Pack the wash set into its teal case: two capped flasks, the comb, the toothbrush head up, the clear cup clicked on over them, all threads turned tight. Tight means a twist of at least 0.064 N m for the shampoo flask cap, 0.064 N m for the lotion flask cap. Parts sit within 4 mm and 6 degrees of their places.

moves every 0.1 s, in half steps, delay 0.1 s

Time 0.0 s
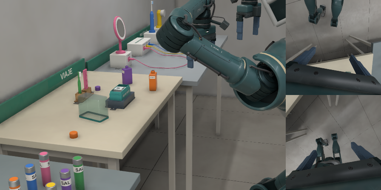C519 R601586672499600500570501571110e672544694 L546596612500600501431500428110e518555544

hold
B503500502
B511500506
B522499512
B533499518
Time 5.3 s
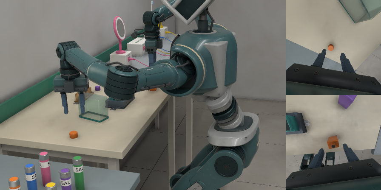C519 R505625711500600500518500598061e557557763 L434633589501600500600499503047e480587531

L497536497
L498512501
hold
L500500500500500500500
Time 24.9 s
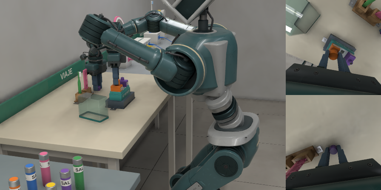C519 R441652717500600500547500588024e510578741 L467627663500600501514499599027e457558590

L503504501500624500500
L503504501500624500500
L502504499499622498500
L502504499499622498500e489524499
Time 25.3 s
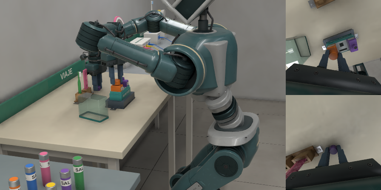C519 R441652717500600500547500588024e510578741 L467627663499600500585500553027e454564590

L502504499502622499500
L502504499502624499500
L502504499500624500500
L502504499499624498500e491524503
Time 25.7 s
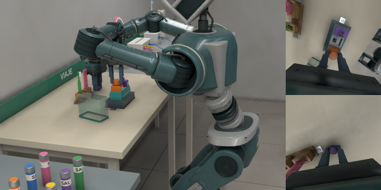C519 R441652717500600500547500588024e510578741 L467627663499600501595501470027e452569589

L502504499499622498500
L500504500500622500500
L500504500500622500500
L499504498500622500500e494522500
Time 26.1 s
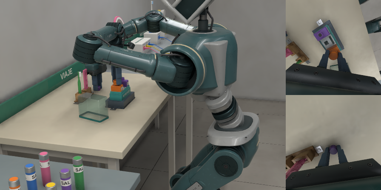C519 R441652717500600500547500588024e509578741 L467627663499600500539501408027e450574590

L499504498502622499500
L499504498500624500500
L500504500500624500500e496516501
L500504500500624500500
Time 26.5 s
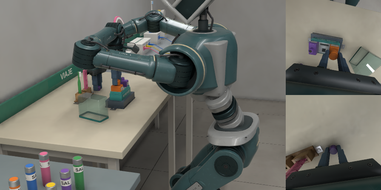C519 R441652717500600500547500588024e509578741 L467627662499600501455500411027e449579590

L500504500500622500500
L500504500500616500500
L500504500500588500500
L500504500500556500500
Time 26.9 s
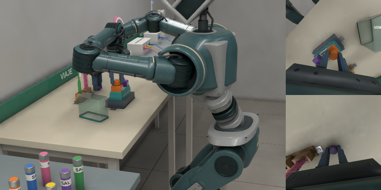C519 R441652717500600500547500588024e510578741 L467627662499600501404500472027e448583591

L500504500500528500500
hold
hold
L500504500499500498511
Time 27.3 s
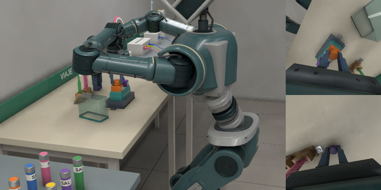C519 R441652717500600500547500588024e510578741 L467627662499600501401499489027e448584591

hold
hold
hold
L500498500500496500500
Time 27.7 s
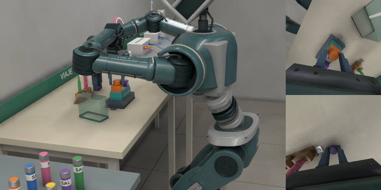C519 R441652717500600500547500588024e510578741 L467628662500600500401500489038e447584591

L500498500500476500500
L500500500500452500500e503484497
L500500500500420500500
L500500500500396500500
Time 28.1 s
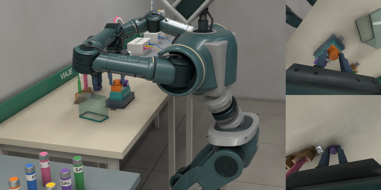C519 R441652717500600500547500588024e510578741 L467628662500600500406500467038e448583591

L500500500500384500500
L500500500498382501500
L502498499498380501500e506476498
L501498502500380500500
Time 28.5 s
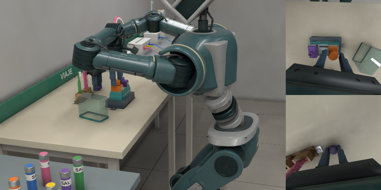C519 R441652717500600500547500588024e510578741 L467628662500600500460500408038e448580590

L500500500500380500500
L500500500500382500500
L500500500500380500500e508476497
L501500502500382500500
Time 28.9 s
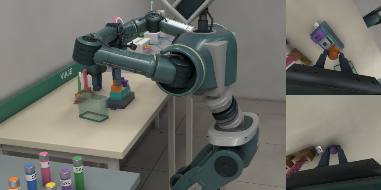C519 R441652717500600500547500588024e510578741 L467628663500600500543501410038e449576590

L498500501500382500500
L498500501500380500500e508476499
L498498501500380500500
L500498500500380500500
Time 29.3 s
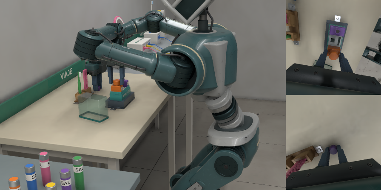C519 R441652717500600500547500588024e510578741 L467628663500600501596500473038e451571589

L500500500500380500500
L500500500500382500500e513472500
L500500500500382500500
L498500501500380500500
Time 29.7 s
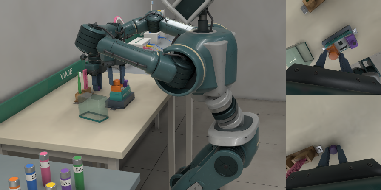C519 R441652717500600500547500588024e510578741 L467627663500600501584500554038e453566589

L497500499499380498500
L497500499500386500500e515470501
L500498500500410500500
L500498500498440501483
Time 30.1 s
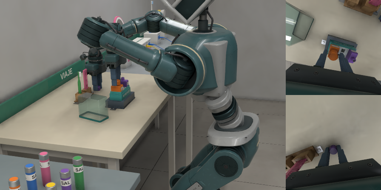C519 R441652717500600500547500588024e510578741 L467627663500600501517499599038e456561589

L500500500500470500500
L500502500500490500500
hold
L500500500500504500500
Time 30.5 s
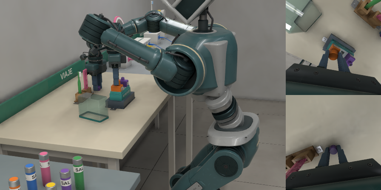C519 R441652717500600500547500588024e509578741 L467627663500600501498499600027e457558590

L500500500500522500500
L500500500500546500500
L500500500500576500500
L502502499500600500500
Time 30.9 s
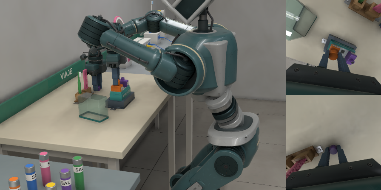C519 R441652717500600500547500588024e509578741 L467627663500600501520499598027e456559590

L502502499500612500500e487526500
L502502499500614500500
L503502501499614498500
L503502501499614498500e490522501
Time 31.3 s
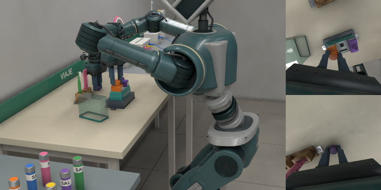C519 R441652717500600500547500588024e510578741 L467627663499600501584500555027e454565589

L502502499500614500500
L502502499502616499500
L502502499500616500500
L500502500500614500500e492522501
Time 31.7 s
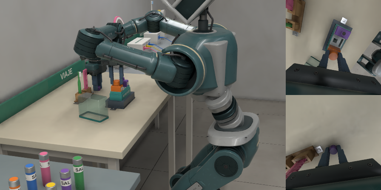C519 R441652717500600500547500588024e510578741 L467627663500600501597501476027e452570589

L500502500500614500500
L500502500499614498500
L500502500500616500500e494518500
L500502500502616499500
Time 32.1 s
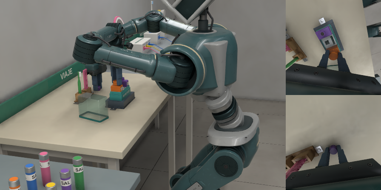C519 R441652717500600500547500588024e510578741 L467628663500600500549500413027e450575590

L500504500502614499500
L500504500500614500500
L500504500500614500500e496516501
L500504500502614499500
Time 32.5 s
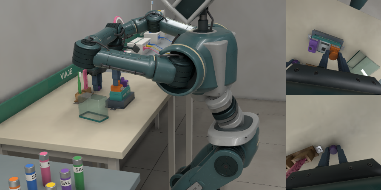C519 R441652717500600500547500588024e509578741 L467628662499600500470500405027e449579590

L500504500501616497500
L500504500499616498500
L500504500500616500500e497516503
L501504502502612499500
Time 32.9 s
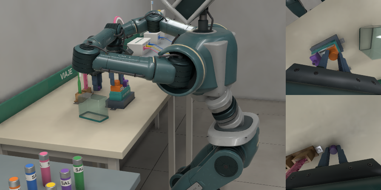C519 R441652717500600500547500588024e510578741 L467628662500600500410500456028e448582590

L501502502502586499500
L503502501500558500500
L502502499500530500500
hold
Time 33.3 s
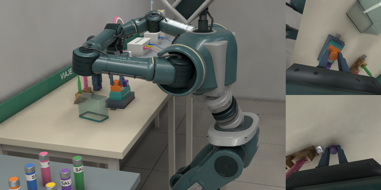C519 R441652717500600500547500588024e510578741 L467628662499600501400499508028e447585591

L502502499499504498500
hold
hold
L503502501500500500513
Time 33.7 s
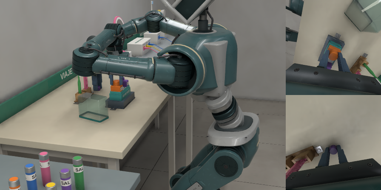C519 R441652717500600500547500588024e510578741 L467628662499600500401499511027e447585591

hold
hold
hold
L500496500
L500484500
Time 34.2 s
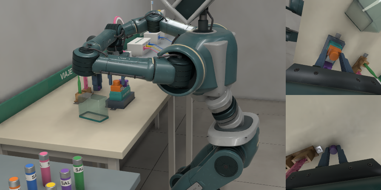C519 R441652717500600500547500588024e510578741 L467628662499600500401499511041e447585591

L497462499500494500506
L491428499500472500500e508458499
L485400499500448500500e514438497
L475408496500422500500e516440492
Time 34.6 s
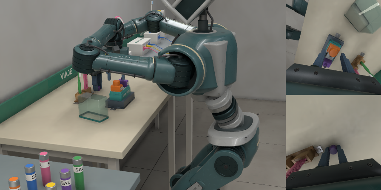C519 R441652717500600500547500588024e510578741 L466621662500600500400500503047e448581591

L466436492500406500500e515456487
L459468491500398500500e510474486
L457490491500396500500e508482485
L455500492500396500500
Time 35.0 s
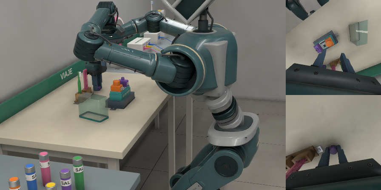C519 R441652717500600500547500588024e510578741 L460606661500600501417500444047e451571589

L455502492500396500500
L455500492498396501500
L457500491498396501500
R500498500 L457500491500396500500e507486489
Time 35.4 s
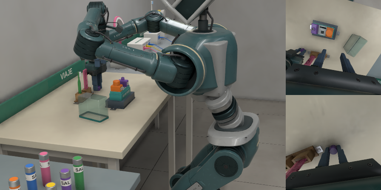C519 R441652717500600500547500588024e510578741 L451606659500600500477500403047e452569586

R499492498500498500500 L456500489500396500500e508484491
R506466492500486500500 L456500489500396500500e506486494
R516438480500470500500 L457500491500396500500
R541406453500444500500 L457500491501396502500
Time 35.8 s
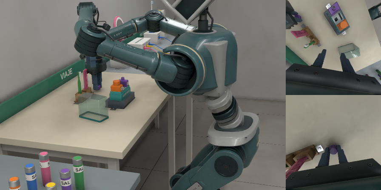C519 R441649716500600500544500590024e510577741 L442606657500600500550500413047e453567585

R565388423499420498500e533434504 L457500491499396503500
R587386399499404498500e533432497 L457500491498396501500
R597402387499400498500e527442491 L457500491500398500500
R596438390500400500500e515464489 L457500491500398500500
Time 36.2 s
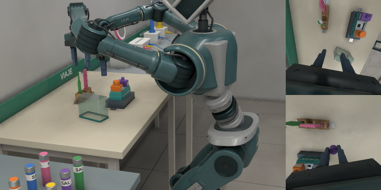C519 R453628702499600500494500600024e516565742 L433606655500600500595500470047e454565585

R583472403500406500500e502484487 L457500491499396503500
R558496432499426498500e494498487 L455500492499396503500
R533506460499448498500 L457500491501396502500
R515516482499474498500 L460500492500396500500
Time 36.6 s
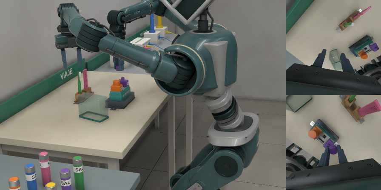C519 R469619683499600500435499576024e518560740 L424606653500600500591500542047e455563586

R506522494 L464502493500402500500e503488514
R500518500 L475504494498420501500
R500510500500500500500 L484506497499444503500
R499504498 L494514500500470500500
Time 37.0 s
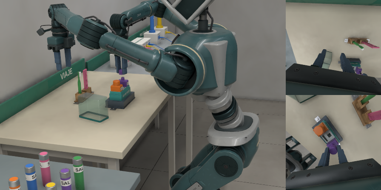C519 R471623680500600500427500568024e516561740 L416606652500600500544500590047e455562589

L497520499
L501516497
hold
hold
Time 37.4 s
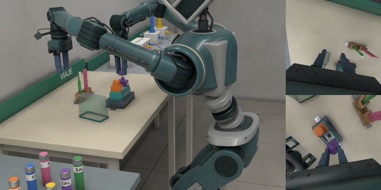C519 R471623680500600500427500568024e516561739 L416609651500600500531500595047e455563588

hold
hold
R504502499
R506506500
R504518501
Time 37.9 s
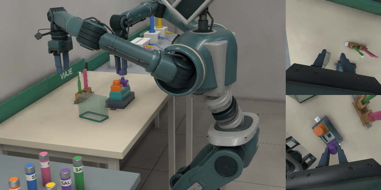C519 R471624680500600500427500568024e516561739 L416609651500600500531500595047e455563588

R502528499
R500524500
R500516500
hold
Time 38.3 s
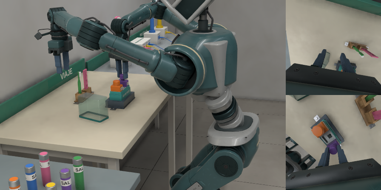C519 R472628680500600500427500568024e516563740 L416609651500600500531500595047e455563588

hold
L498502501
hold
R500506500500504500500
R500506500500522500500
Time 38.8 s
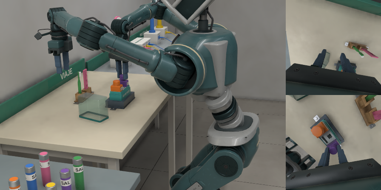C519 R472628680500600500427500568024e515563740 L416610651500600500531500595047e455563588

R498504501500548500500
R498504501500580500500e508478491
R500506500500606500500
R500506500500618500500e512468485
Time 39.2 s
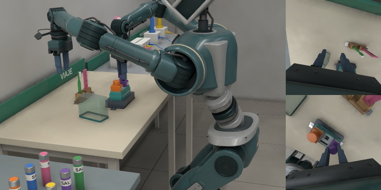C519 R472628680500600500460500592024e516561739 L416610651500600500531500595047e455563588

R500506500500620500500
R500506500500620500500
R500506500500620500500e511466477
R500506500500620500500
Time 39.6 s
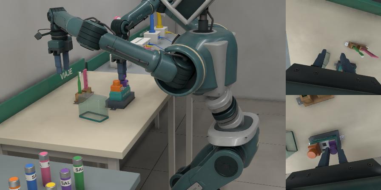C519 R472628680499600500542501591024e518555736 L416610651500600500531500595047e455563588

R500506500500622500500
R500506500500622500500e513466470
R500506500500620500500
R500506500500620500500e515464461
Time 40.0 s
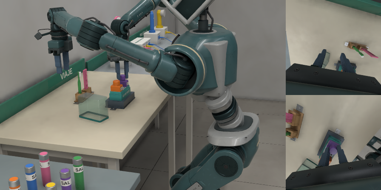C519 R472628680499600500596501527024e521548731 L416610652500600500531500595047e455563588

R500508500499620498500
R500508500499622498500e514466453
R500508500502620499500
R500508500502622499500
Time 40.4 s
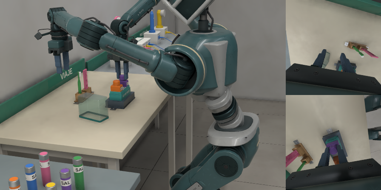C519 R472628680499600499584500446024e524541723 L416609651500600500531500595047e455563588

R501508502502622499500e509482465
R501508502500622500500e503492484
R500508500500620500500e498498494
R500508500499620498500e496500495
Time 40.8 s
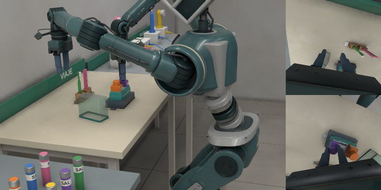C519 R472628680499600499514500401024e527536716 L416609651500600500531500595047e455563588

R501508502499620498500e497502499
R501508502502620499500e497502499
R501508502502620499500e497502497
R501508502499620498500e496502499
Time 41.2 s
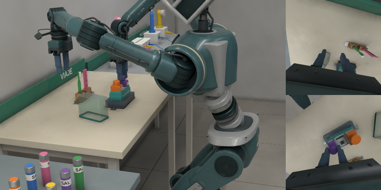C519 R472628680499600500435499424024e527536716 L416610651500600500531500595047e455563588

R501508502499622498500e497502499
R501508502500622500500e497502497
R501508502502614499500e501498489
R501508502501586497500e501494483
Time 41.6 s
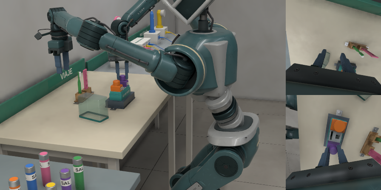C519 R472628680499600499400499498024e527536716 L416610651500600500531500595047e455563588

R501506502499554498500
R500506500500526500500
hold
hold
